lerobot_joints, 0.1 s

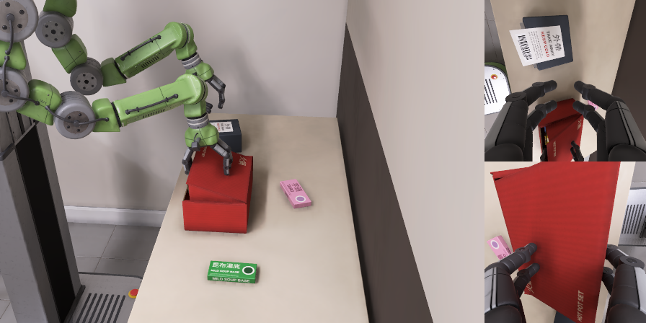R joints -29 -15 56 58 140 110 -6, 471 -1 124, 17 0 -99, -99 0 -17, 85, tips 18 -51 146, 18 50 147, -18 50 147, -18 -52 146. L joints 18 -28 39 106 45 -114 -158, 450 279 200, 42 -1 -91, 91 0 42, 26, tips 18 21 147, 18 -21 147, -18 -21 147, -18 21 147. Torso joints 822. Base. Camera 674 -1271 929, -7 85 -52, 100 8 0
{"right_j1.pos": -29.5, "right_j2.pos": -15.5, "right_j3.pos": 55.9, "right_j4.pos": 58.2, "right_j5.pos": 139.7, "right_j6.pos": 109.6, "right_j7.pos": -6.1, "right_grip.pos": 68, "right_thumb_x.pos": 18.5, "right_thumb_y.pos": -51.1, "right_thumb_z.pos": 146.1, "right_index_x.pos": 18.4, "right_index_y.pos": 50.1, "right_index_z.pos": 146.9, "right_middle_x.pos": -18.4, "right_middle_y.pos": 50.3, "right_middle_z.pos": 146.7, "right_ring_x.pos": -18.4, "right_ring_y.pos": -51.9, "right_ring_z.pos": 145.9, "left_j1.pos": 17.5, "left_j2.pos": -28.1, "left_j3.pos": 38.8, "left_j4.pos": 106.3, "left_j5.pos": 45.2, "left_j6.pos": -113.8, "left_j7.pos": -158.0, "left_grip.pos": 20, "left_thumb_x.pos": 18.5, "left_thumb_y.pos": 20.7, "left_thumb_z.pos": 146.8, "left_index_x.pos": 18.4, "left_index_y.pos": -20.9, "left_index_z.pos": 146.5, "left_middle_x.pos": -18.4, "left_middle_y.pos": -20.9, "left_middle_z.pos": 146.8, "left_ring_x.pos": -18.4, "left_ring_y.pos": 20.9, "left_ring_z.pos": 146.7, "t1.pos": 822.4, "forward.pos": 0.0, "left.pos": 0.0, "turn_left.pos": 0.0}

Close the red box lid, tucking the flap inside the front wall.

{"right_j1.pos": -29.3, "right_j2.pos": -15.0, "right_j3.pos": 55.7, "right_j4.pos": 57.4, "right_j5.pos": 139.8, "right_j6.pos": 110.2, "right_j7.pos": -6.5, "right_grip.pos": 56, "right_thumb_x.pos": 18.5, "right_thumb_y.pos": -49.1, "right_thumb_z.pos": 147.1, "right_index_x.pos": 18.4, "right_index_y.pos": 48.1, "right_index_z.pos": 146.2, "right_middle_x.pos": -18.4, "right_middle_y.pos": 48.1, "right_middle_z.pos": 146.8, "right_ring_x.pos": -18.4, "right_ring_y.pos": -46.9, "right_ring_z.pos": 146.9, "left_j1.pos": 17.5, "left_j2.pos": -28.1, "left_j3.pos": 38.9, "left_j4.pos": 106.3, "left_j5.pos": 45.2, "left_j6.pos": -113.9, "left_j7.pos": -158.0, "left_grip.pos": 20, "left_thumb_x.pos": 18.5, "left_thumb_y.pos": 20.9, "left_thumb_z.pos": 147.0, "left_index_x.pos": 18.4, "left_index_y.pos": -20.6, "left_index_z.pos": 146.7, "left_middle_x.pos": -18.4, "left_middle_y.pos": -21.2, "left_middle_z.pos": 146.9, "left_ring_x.pos": -18.4, "left_ring_y.pos": 20.6, "left_ring_z.pos": 146.8, "t1.pos": 822.1, "forward.pos": 0.2, "left.pos": 0.0, "turn_left.pos": 0.0}
